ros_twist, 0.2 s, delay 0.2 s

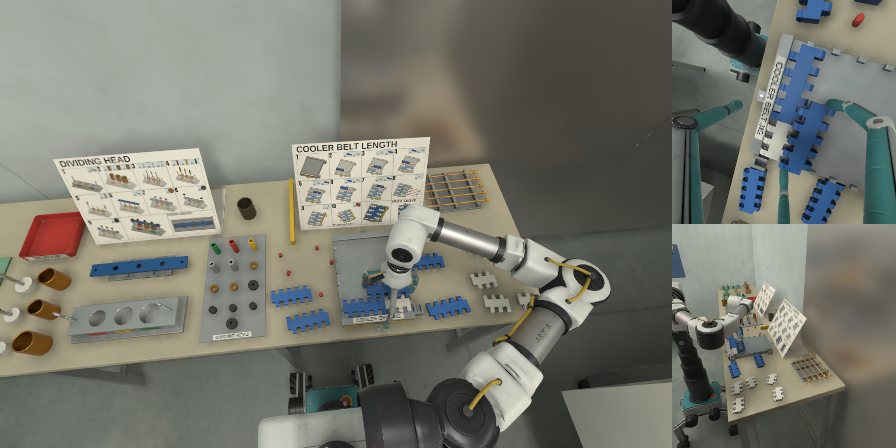R 327 -188 60, -15 4 -99, 96 -22 -15, 142, tips 0 -76 199, 67 38 199, -68 39 199. Base. Head -6 60. Camera 68 -15 995, 49 -5 -87, -10 -99 0

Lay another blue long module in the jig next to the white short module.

twist: {linear: {x: 0.000, y: -0.004, z: -0.010}, angular: {x: 0.00, y: 0.00, z: 0.00}}
gripper: {position: 0.127}
thumb: {thumb_x: 0.000, thumb_y: 0.000, thumb_z: 0.000}
index: {index_x: 0.000, index_y: 0.000, index_z: 0.000}
middle: {middle_x: 0.008, middle_y: -0.004, middle_z: -0.004}
cmd_vel: {linear: {x: 0.000, y: 0.000}, angular: {z: 0.00}}
head: {pan: 0.00, tilt: 0.00}
